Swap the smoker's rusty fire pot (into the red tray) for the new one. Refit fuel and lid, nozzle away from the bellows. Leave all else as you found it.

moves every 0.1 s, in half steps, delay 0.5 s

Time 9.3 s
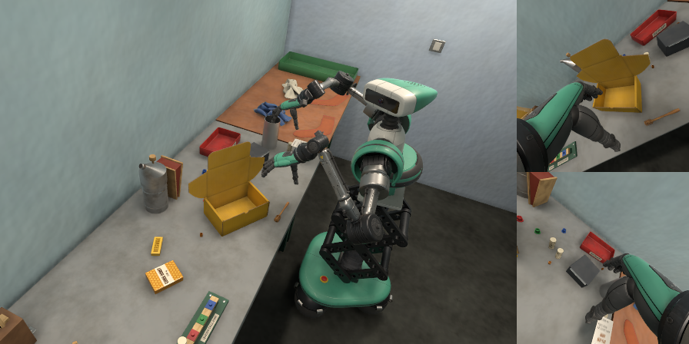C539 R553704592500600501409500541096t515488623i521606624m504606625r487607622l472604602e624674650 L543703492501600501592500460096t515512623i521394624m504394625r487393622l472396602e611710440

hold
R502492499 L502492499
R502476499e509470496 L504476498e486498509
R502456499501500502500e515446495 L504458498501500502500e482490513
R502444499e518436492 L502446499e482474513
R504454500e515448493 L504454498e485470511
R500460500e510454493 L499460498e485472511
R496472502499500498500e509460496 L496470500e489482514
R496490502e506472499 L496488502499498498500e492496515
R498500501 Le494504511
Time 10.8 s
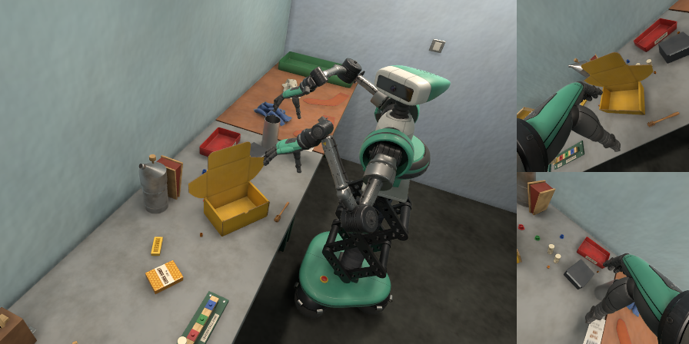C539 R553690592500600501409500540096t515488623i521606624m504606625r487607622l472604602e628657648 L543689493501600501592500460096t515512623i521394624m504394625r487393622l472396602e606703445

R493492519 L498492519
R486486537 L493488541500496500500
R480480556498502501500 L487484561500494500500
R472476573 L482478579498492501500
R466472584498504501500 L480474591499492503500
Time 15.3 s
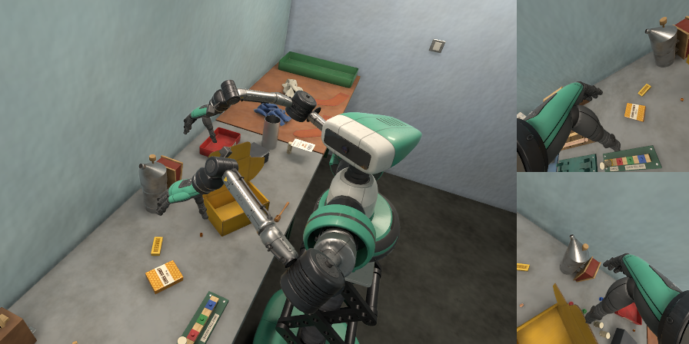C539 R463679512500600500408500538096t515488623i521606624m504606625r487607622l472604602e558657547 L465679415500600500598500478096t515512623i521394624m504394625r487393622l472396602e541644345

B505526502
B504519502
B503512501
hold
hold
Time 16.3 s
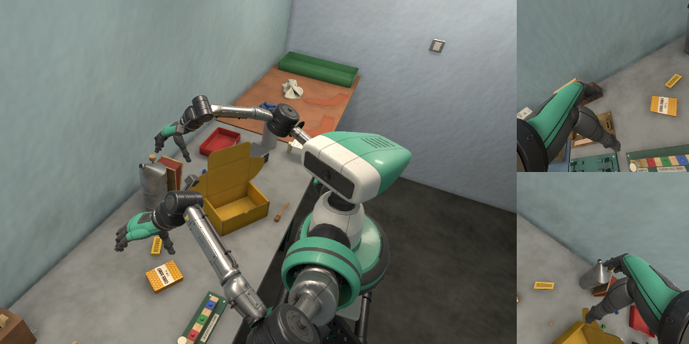C539 R446679483500600500407500537096t515488623i521606624m504606625r487607622l472604602e539657517 L449679386500600500598500480096t515512623i521394624m504394625r487393622l472396602e525644315

hold
hold
R495502509t500504501i500496501m500496500r500496500l500497502 L504512498504500500500
R486508518500498500500t500510501i500490501m500490500r500490500l500493504 L503528492509498500500
R471516533500496500500t500511501i500488501m500488500r500488500l500491504 L505554482517496499500
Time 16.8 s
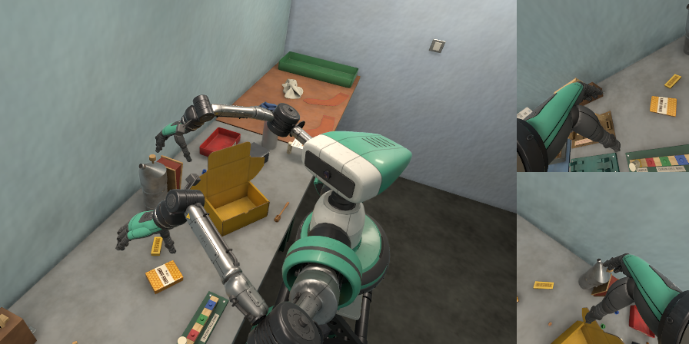C539 R447679484500600500407500537096t515488623i521606624m504606625r487607622l472604602e539657517 L449679387500600500598500480096t515512623i521394624m504394625r487393622l472396602e525644315

R458522548500496500500t500512500i500488500m500488500r500488500l501491504 L509576476523494498500
R454526557500496500500t500512500i500489500m500488500r500488500l501492503 L511584475527494496500
R455524554501496502500t500512500i500489500m500488500r500488500l500491502 L510582480525496497500
R454524557501494502500t500503500i500500499m500499500r500494500 L510582484525496497500e504700489
R450528563501494502500t500512500i500496500m500498500r500495500l500494500 L511592486530496497500e526706512
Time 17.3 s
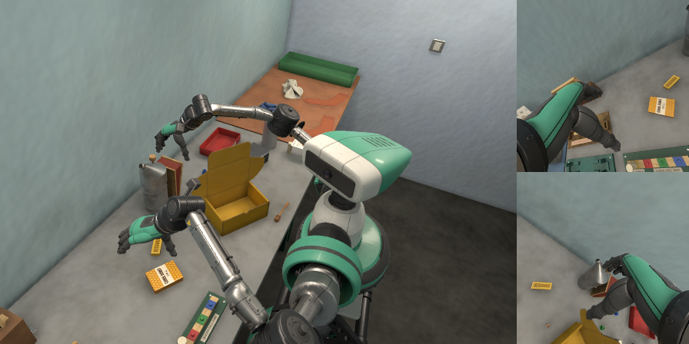C539 R445680486500600500407500536087t515495624i521597626m504599625r488599622l472599605e539657517 L450683386500600504598501481096t515512623i521394624m504394625r487393622l472396602e525647313

R445534567501494502500t500502500m500496500l500498500 L509600487533494496500
R447540558501494502500t500503500i500495500m500495500l500497500 L503594505533494496500
R454540543t500502500i500498500m500499500 L492578530531494496500
R467534529501498502500t501514498i500493499m500498499 L479558565527494496500
R479524516501498502500t500499500i500499500m500499500 L468538588522494499500e461508520
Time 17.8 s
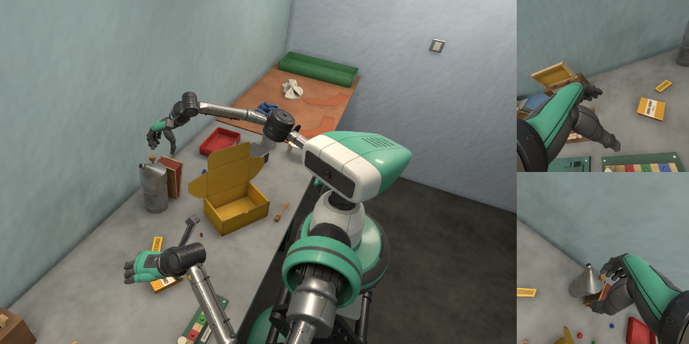C539 R433687501500600500405500531060t515510624i521585625m504585625r488583622l472585609e536661515 L453704382501596528599503485096t515512623i521394624m504394625r487393622l472396602e526687304

R490512507i500501500m500498500 L462518599520496500500e440508532
L461510602519496498500e437524549
L461506602517496499500e438538566
L461506602518494501500
L462508604518494501500
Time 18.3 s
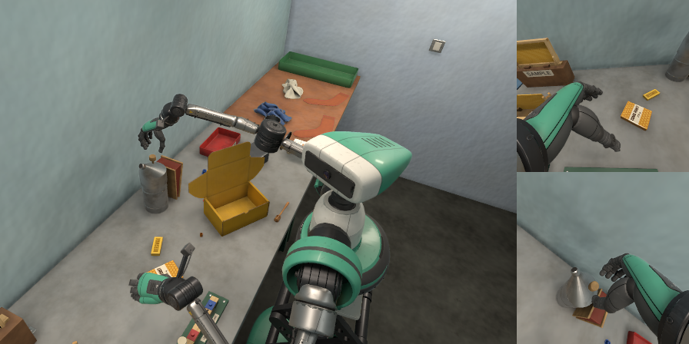C539 R422696513500600500404500528041t516522624i521576625m504580625r488580622l472582609e528666504 L451724391502584553600503491096t515512623i521394624m504394625r487393622l472396602e534716310

L462508604517496499500
L460506604517496499500
L460506604518496501500
L462508604518496501500
L462508604517494499500
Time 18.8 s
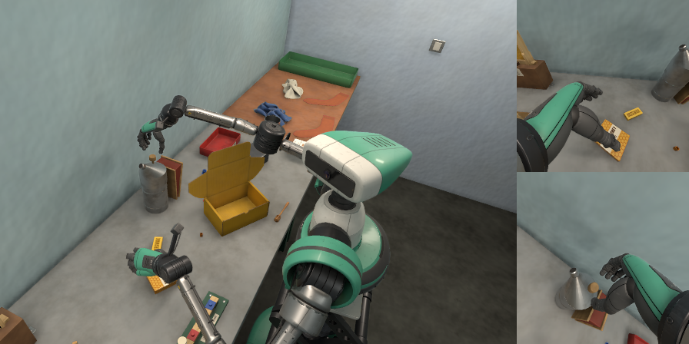C539 R421697513500600500404500527050t515514625i521579625m504579625r488580622l472582609e527667502 L441727419501575566600503495096t515512623i521394624m504394625r487393622l472396602e519723324

L462508604517494499500
L462510604517496499500
L464514603520496500500
L466516602518494501500
L471520595515494500500e483484572
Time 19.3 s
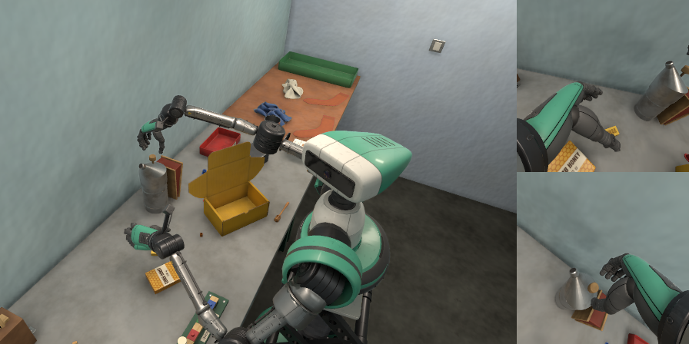C539 R421697513500600500404500527050t515514625i521579625m504579625r488580622l472582609e527667502 L431729447501564577600502497096t515512623i521394624m504394625r487393622l472396602e509732348

L479520583514496498500e477472550
L484516556511496499500e483478534
L489508534506496499500
L495504513
L497500504
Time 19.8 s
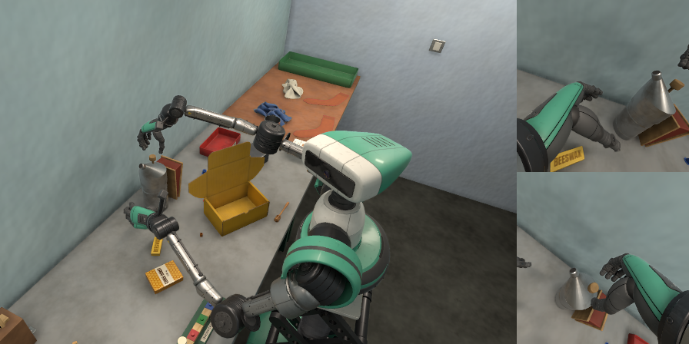C539 R421697513500600500404500527050t515514625i521579625m504579625r488580622l472582609e527667502 L423732475499551586600501501096t515512623i521394624m504394625r487393622l472396602e505733372

hold
hold
hold
R500500500t500501500l500499500 L500500500
R498510501t500505500i500495500m500495500r500495500l500495500 L501504511
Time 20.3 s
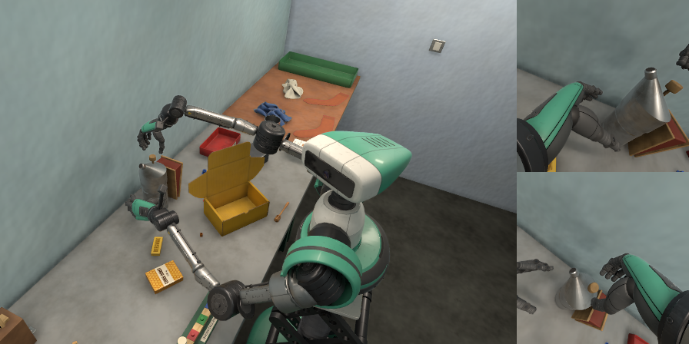C539 R421697513500600500404500527050t515514625i521579625m504579625r488580622l472582609e527667502 L420735487498546589600500503096t515512623i521394624m504394625r487393622l472396602e502729381

R496520502l500495500 L501508522
R495532504t500505500i500495500m500495500r500495500l500495500 L501514539
R497538504t500504500i500495500m500495500r500495500l500495500 L499518551501502502500
R499536503t500504500i500495500m500495500r500495500l500495500 L500522557
R501528502t500505500i500496500m500495500r500495500l500495500 L499524555500500500500
R502516499t500505500i500496500m500495500r500495500l500495500 L501526555e498468552
Rt500505500i500496500m500495500r500495500l500495500 L501524550e493460547
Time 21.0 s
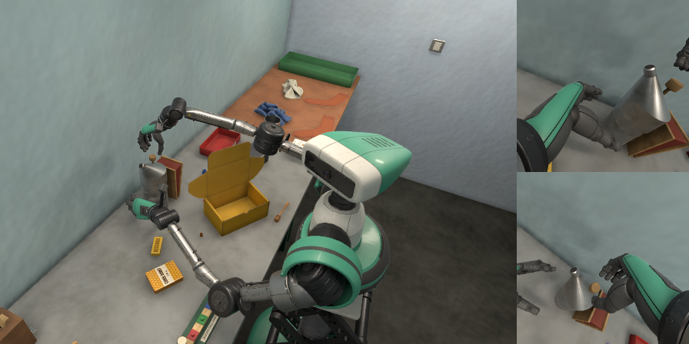C539 R420700513500600500404500527041t515518625i521575625m504575625r488576622l472577609e527668502 L420736489498546589600500503096t515512623i521394624m504394625r487393622l472396602e502728383

Rt500505500i500496500m500495500r500495500l500495500 L499520540e494460540
Rt500505500i500495500m499500500r500495500l500495500 L499514531e497464537
Rt500505500i500501500m500501500r500495500l500495500 L500512524e498466534
Rt500501500i500499500m500499500r500495500 L500508520e502468532
Rt500508497i500495498m500496499 L498504510e501480522
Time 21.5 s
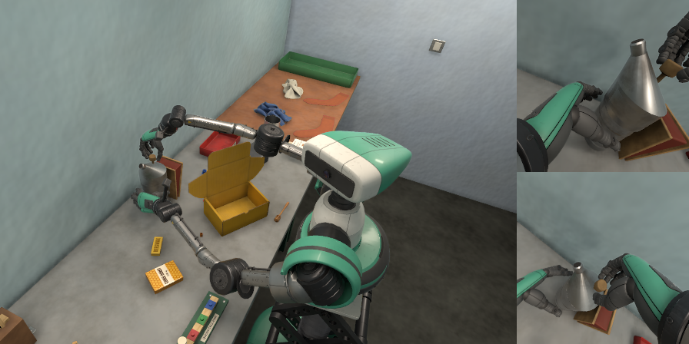C539 R420707514500600500404500527027t515525625i521568625m504567625r488568622l472569609e527671505 L420743504499546589600500502096t515512623i521394624m504394625r487393622l472396602e502722397

Rt501513496i500491498m500495499 L500502504e500494509
Rt501515495i500491498m501494498
Rt501515495
Ri499491498m501493498r500499500l501499500
hold
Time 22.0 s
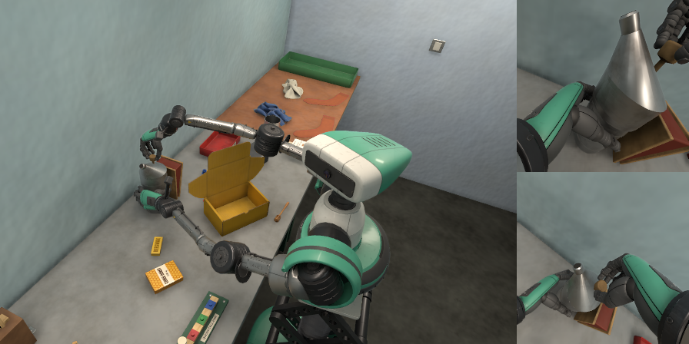C539 R420707514500600500404500527021t515530625i521566626m504566626r488560622l472562609e527671505 L420746512498546589600500502096t515513623i521394624m504394625r487393622l472396602e501713406

Rt502518494i499490497m500492497 Lm500503500r500503500l500502501
Rt502520493i499489496 Lm500508500r500508500l500506503
Lm500512500r500512500l500508504
Rt502521493m501492497 Lm500512500r500512500
Lt500494502i500503501m500501500r500501500l500501501
Lt500479505i500510503m500502501r500497500
Lt500466505i499516504m500506500
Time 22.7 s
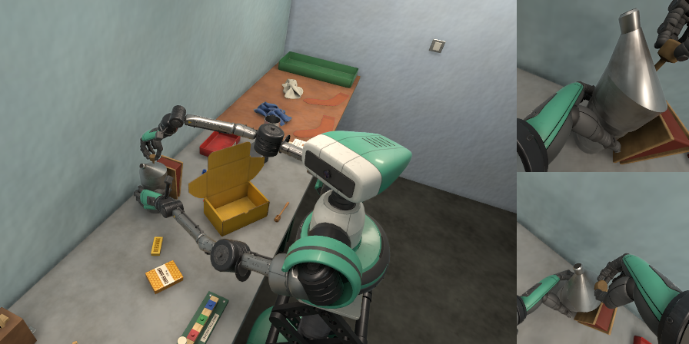C539 R420707514500600500404500527017t515532624i521563626m504565626r488558622l473561609e527671505 L420746512498546589600500502096t515513623i521394624m504394625r487394622l472396603e501712407

Rt502521492i500487496m500490497 Lt500464504i499517504m500510500r500505501
Rt503524490i499485495m500489496 Lt501465503i500520504m500514500r500505501
Rt503527488i499484494m501488495 Li500521504m500515499l501502501
Rt504528488i499483494m501488495
R502492499 L500502500m500514500
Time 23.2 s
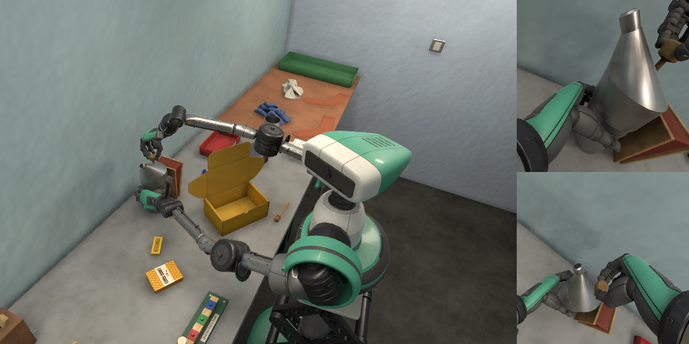C539 R420707514500600500404500527016t515533624i521563625m504565626r488558622l473561609e527671505 L420746512498546589600500502096t515511623i521396625m504401625r487402621l472403606e501712407

R502486499 L500504500
R499476498 L500506500
R501468497
R502476499t501520492i499487495m501490496
R501482502 Lt498466502i499517503
Rt502523491i499485495m501489496 L500504500
Rt503527489i498484495
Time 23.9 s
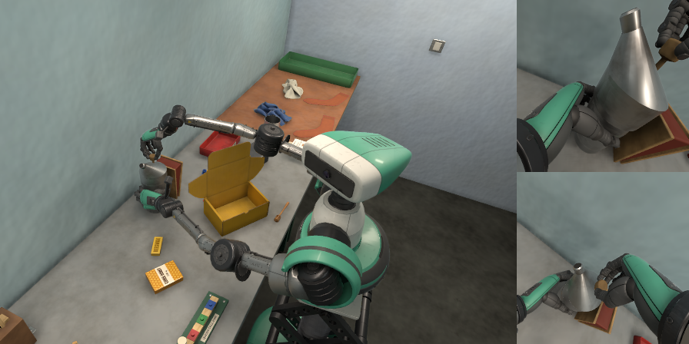C539 R420706514500600500404500527015t516534624i522563625m503565626r488558622l473561609e527671505 L420746512498546589600500502092t516507624i521399626m504402625r487403622l473404607e501712407

Rt503528488i498484494m501488495
Rt503529488i498482494m501487495r500499500l500498500
Rt502528488 Lt498475503i500512503m500510500
Rt502526489i500483494 L500502500t499492502i500504501m500503500r500501500
Rt502525490i500484494m501488495 L500500500t500501500i500501500m500499500r500499500
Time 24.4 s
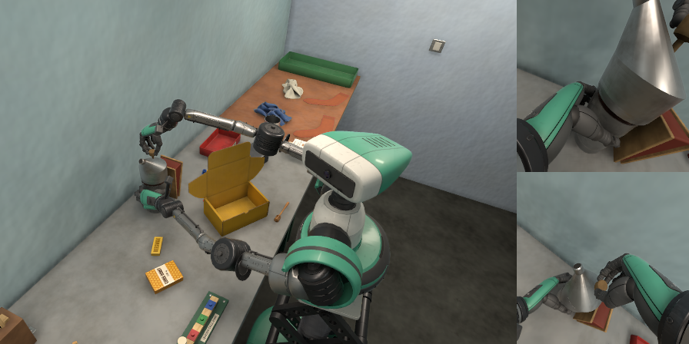C539 R420701514500600500404500527016t516533624i522563625m504565625r488558622l473561609e527668502 L420746512498546589600501502092t516507624i521399626m504402625r487403622l473404607e501711408

Rt502524491m501488496 L502500499i500501500m500498500r500498500l500499499
Rt502523491i499485495 L501498497t500498501i499500500m500497500r500497500l500498499e493500490
Ri499486495 L501492488t500498501i499499500m500497500r500497500l500497498e488508475
R500494500 L500484476t500499500m500496500r500496500l499494497e485520454
R502484499501500502500t501522491 L500470453t501499500i500499499l499495498e481534425
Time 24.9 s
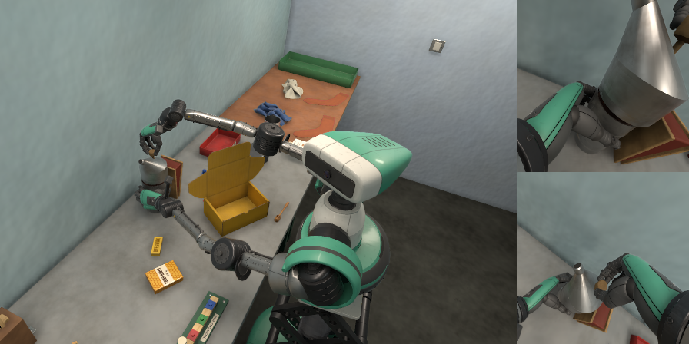C539 R420701514500600500404500527015t516533624i522563626m504565626r488557622l473559609e527669502 L420746512498546589600500502096t516511624i521396625m504402625r487404622l473404607e501711408

R505472496500500504500t501522492m500489495 L504460432t500501500m500496500r500495500l499494497e480538405
R511458495501500506500 L506452413r500495500l499493497e482532391
R514452491502500508500t502522492 L509450405498502501500i500499500l499494497e490526392
R520458471503498505500 L512456397493500499500t499500500
R523472445501496502500 L514464397488500499500
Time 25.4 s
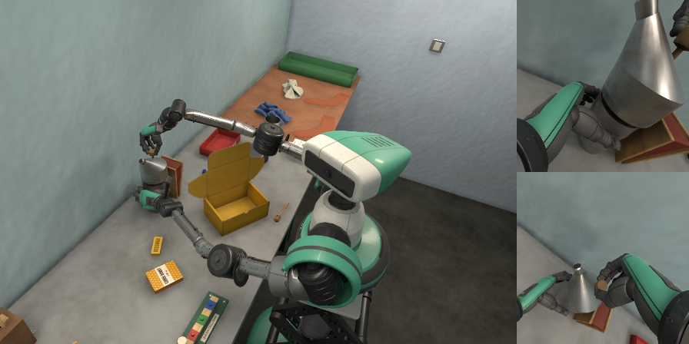C539 R420701514500600500404500527016t516533624i522563625m504565626r488557622l473559609e527668502 L420745509498546589600500502096t516511623i521396625m504397625r487399622l473404606e499713403

R526484418500492500500 L513470395487500500500
R529492401499490498500 L512472393486502498500
R535496391499490498500 L514474392486502498500e501478402
R542500392499492498500 L515474394484500499500e506472404
R552502399499490498500 L515474394484500499500e511468409
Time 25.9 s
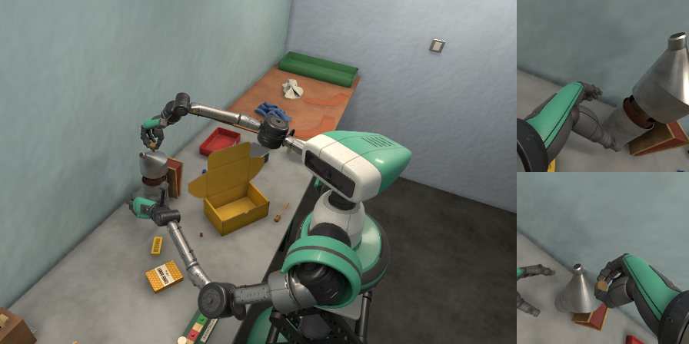C539 R423691510495600502404494526015t516532624i522562625m503564625r488557622l473559609e531665509 L421734485497549587600500503096t515512623i521394624m504394625r487393622l472395602e496722376

R563504407499490498500 L515472394486500498500e516466411
R573508415498490496500 L515474394487500500500e521462413
R581512423498490496500 L515476394484502499500
R588514433498490496500 L515474394484502499500
R593520439498490496500 L515474394484500499500
